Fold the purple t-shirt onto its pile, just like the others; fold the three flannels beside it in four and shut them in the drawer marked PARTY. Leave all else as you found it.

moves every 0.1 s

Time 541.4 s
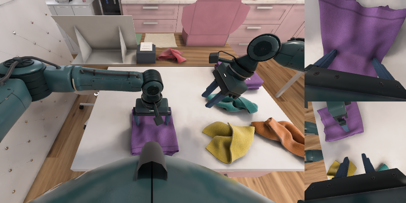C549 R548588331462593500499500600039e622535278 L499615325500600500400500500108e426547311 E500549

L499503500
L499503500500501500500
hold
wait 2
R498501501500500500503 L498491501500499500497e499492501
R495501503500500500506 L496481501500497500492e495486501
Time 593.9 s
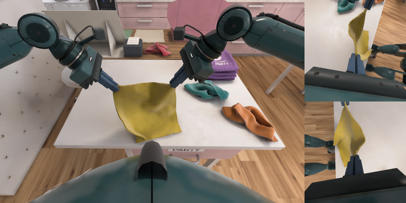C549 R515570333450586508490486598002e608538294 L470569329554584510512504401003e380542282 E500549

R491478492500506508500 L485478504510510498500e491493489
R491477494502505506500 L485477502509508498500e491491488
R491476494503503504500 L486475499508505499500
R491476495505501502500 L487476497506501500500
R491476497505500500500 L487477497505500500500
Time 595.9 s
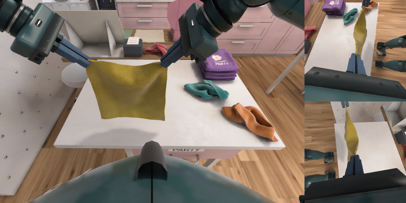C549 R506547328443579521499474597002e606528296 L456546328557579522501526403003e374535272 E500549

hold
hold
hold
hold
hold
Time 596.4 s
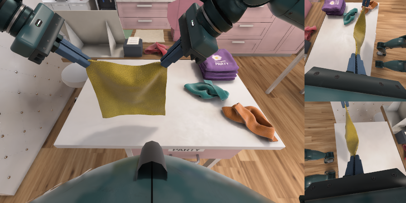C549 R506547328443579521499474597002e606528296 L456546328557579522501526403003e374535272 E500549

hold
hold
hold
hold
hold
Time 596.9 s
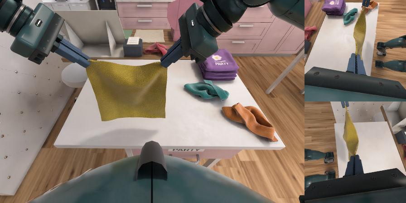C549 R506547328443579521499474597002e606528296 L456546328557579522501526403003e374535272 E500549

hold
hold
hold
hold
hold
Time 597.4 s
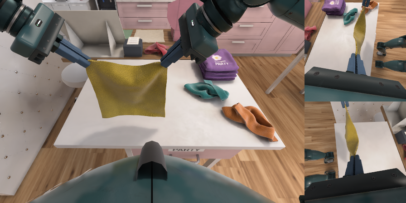C549 R506547328443579521499474597002e606528296 L456546328557579522501526403003e374535272 E500549

hold
hold
hold
R495500493 L493500493
R489501486499501500500 L487501486499500500500
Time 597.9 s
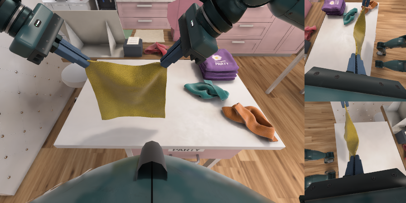C549 R506547327442579520499474597002e605528296 L455546327557579522501526403003e373535271 E500549

R485502483 L483502483498500500500
R484504482498500500500 L482504482
R484507483 L481507483498500500500
R482509484498500500500 L480509484497500500500
R481512487497500500500 L479512487497501500500
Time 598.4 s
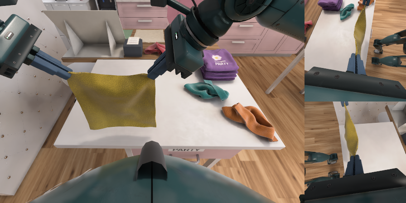C549 R497550318443580518499477597002e600527300 L446549318557580519501522402003e367535257 E500549

R480516490495500500500 L479515490496501500500
R482522494494500500500 L482522494494500500500
R485527499493500500500 L485528499493500500500
R492525512492500501500e493515505 L492527511492500500500
R497523524491500501500e495513503 L497523524491500500500
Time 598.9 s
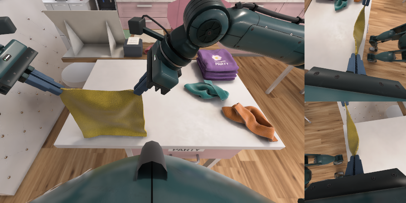C549 R488561316443582510499487599002e593533305 L437560315558581511501513401003e366535251 E500549

R500522530492500500500 L501521531492500501500e509511535
R500521531493500500500 L500521531493500501500
R500520529494500500500 L500521529495500500500
R500521527495500500500 L500522527495499500500
R500521526496501500500 L500522526496499501500
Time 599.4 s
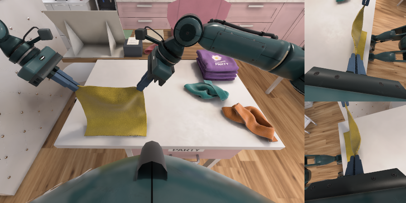C549 R488574333443582498499502600002e589540307 L437573332558582499500498400003e372542268 E500549

R500521524497501500500 L500521524497500501500
R500520522498500500500 L500520522498500500500
R500519520 L500520520
R500518518 L500519518
R500517516 L500517516
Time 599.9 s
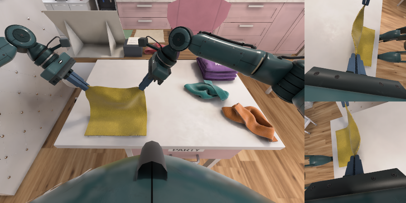C549 R488585344443582495499505600002e584546308 L437584344557582496500494400003e378547277 E500549

R500515514 L500515514
R500513512 L500513511
R499507507 L500508506
Le500497501
R500500500
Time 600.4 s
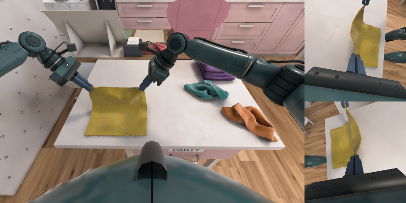C549 R488591349443582495499505600002e581549308 L437590349557582496500495400003e380549281 E500549

L500499500
hold
hold
R500500494503500500500 L500500494503500500500
R501501488507500500500 L500500488507500500500
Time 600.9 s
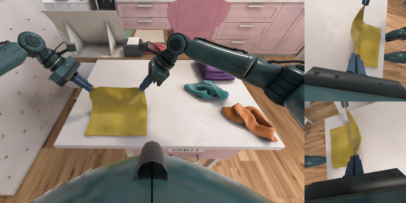C549 R488591348443582497499503600002e582549308 L437590348557582498500497400003e379548279 E500549

R501502484510500500500 L500501484509500500500
R501503483511500500500 L500503483510500500500
R500504482511500500500e516496494 L500505481512500499500
R500506480511500500500e514498494 L500506479512500499500
R500509478512500500500 L500509477512500500500
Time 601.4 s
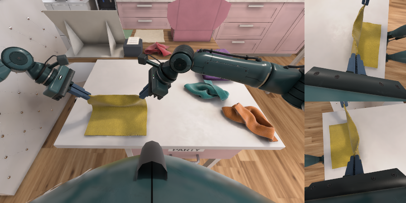C549 R488592340443581512499485599002e590548305 L437591339557581512501515401003e371546264 E500549

R500513477513500500500 L500512478513500500500
R500515478513500500500 L500515479513500500500
R500516480512500500500 L500516479512500500500
R500518481512500501500 L500517480511500500500
R500519482512500501500 L500518481511500500500
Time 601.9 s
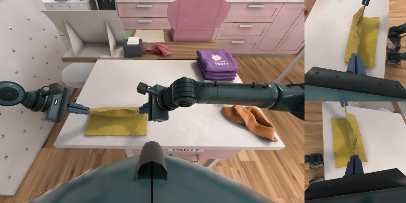C549 R488601327442575532499461592002e595555300 L437600327557575533500539408003e366541248 E500549

R500519484511501500500 L500519483511500500500
R500518487510501500500 L500519486510500500500
R500517489509500500500 L500518488509500500500
R501516490508500500500 L500516490507499500500
R501514492506500500500 L499514491506500500500
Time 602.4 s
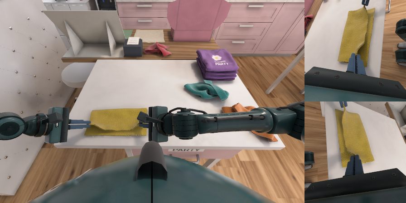C549 R488610320442569544499446584002e595567295 L437609320557569544500554416003e365538241 E500549

R500512494505500500500 L500512493505500500500
R500508497 L500508496503500500500
R500503499
hold
hold
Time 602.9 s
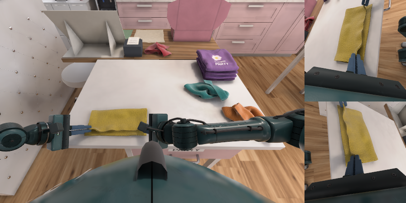C549 R489614318442566548499441581002e595571292 L437613317557566548500559419003e365538241 E500549

R500500496 L500500497
R500501493 L500501493
R500501491 L499501491
R500501492500500500511 L500501492500500500510
R500500497 L500500497
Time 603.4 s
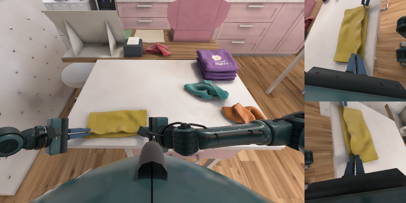C549 R489614314442566548499441581010e595572292 L437613314557566548500559419009e365537239 E500549

R500498502500500500516 L500498502500500500517
R500497504 L500497505
R500497504 L500497504
R500498503 L500498502
R501499501 L499499500
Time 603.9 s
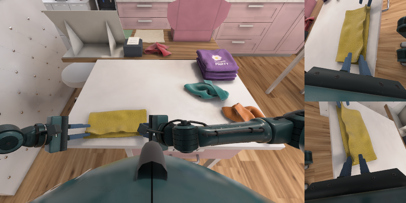C549 R489613316442566548499441581021e595571292 L437612315557566548500559419021e365537240 E500549

R506497495 L494497495
R512494489 L488494490
R514493488500501500500e512494495 L486493489
R512493491499502500503 L488493491500499500503
R508493495496505500500 L492492495498498501500
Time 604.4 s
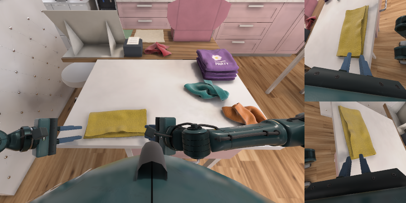C549 R495610311443567548501442582024e600569290 L431609311556567549501558419024e365530234 E500549

R505494498493509499500 L495492498495496502500
R504494500491511499500 L497493500494495502500
R503493500490511500504 L496493500494495502500
R503493500489512500500 L496492501493495502500
R503493501489513499500 L497491501493494502504
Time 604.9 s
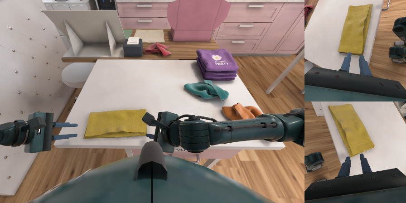C549 R496606311454576546519458589028e597569293 L429604311549574545507548413025e365527232 E500549

R503494502489514499500 L497492502493494502500
R503494502489514499505 L496492502493494502500
R503494503488514499500 L497491503493494503500
R503494504488514500500 L498492503493494503504
R502494504489514500500 L499493504493494502500
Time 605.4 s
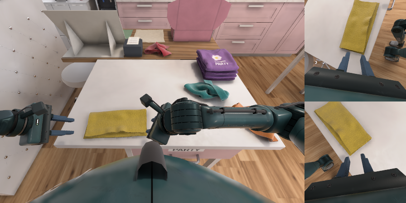C549 R498602313467586539543477587033e591569297 L427600312540582540516537409032e365527233 E500549

R502495505489514499505 L498493506493494502500
R501496507489514499500 L498494507493494502500
R501496508489514499500 L499495507493495502504
R501496508489513499500 L499496508493495503500
R501497508490512500504 L499497509493495503500
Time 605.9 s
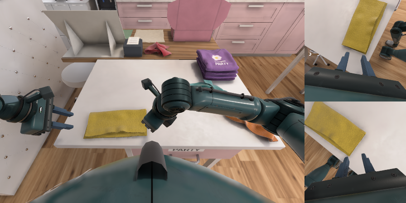C549 R499600316476593528562492578038e584569300 L427597316533588534524527407036e365533238 E500549

R501498509491511500500 L500498509494495502500
R501499510491511499500 L500498509495495502500
R500499510492510499500 L500498509495496502500
R500499509493509500500 L500498510496496501503
R500500508494507500500 L500500509496496501500
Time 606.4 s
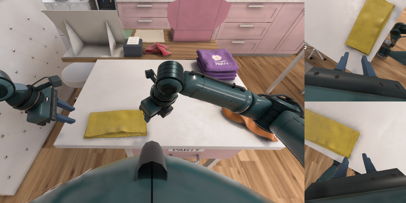C549 R499600322482597516578504563042e580568302 L427596321527592527532518407039e365540246 E500549

R500500508495506500503 L500500508497497502500
R500500505497504500500 L500500505498499501500
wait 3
R500500500
hold
hold
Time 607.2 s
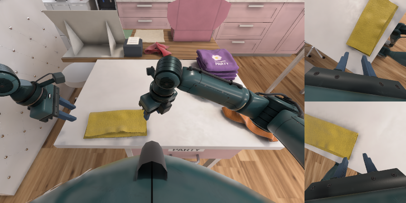C549 R499600323483598513580506559045e579568302 L426596323526593525533516407039e366542250 E500549

R506498501499501499500 L504500500499496500500
R512495502499502498500e508492501 L507500502498493501500
R516493503498504498500 L510500503496491501500
R517493503498504498500 L512500503495490501500
R519493504498504498500 L514500503495489501500e507510520
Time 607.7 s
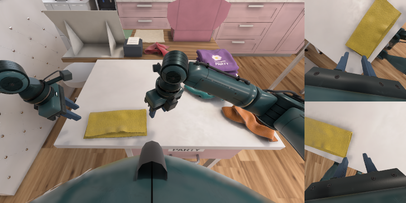C549 R504597324485598512583506556045e583565302 L430596324522595524543512411039e368546256 E500549

R520493503497504497500e513488500 L516500502495488502503e509509523
R521492503497505497500e515481501 L518500502495487502500
R522491504497506497500e516478501 L520501503494486501500
R524491504496506497500e515483499 L522501503493485501500
R525492504496506496500e514484498 L524501503493485502500
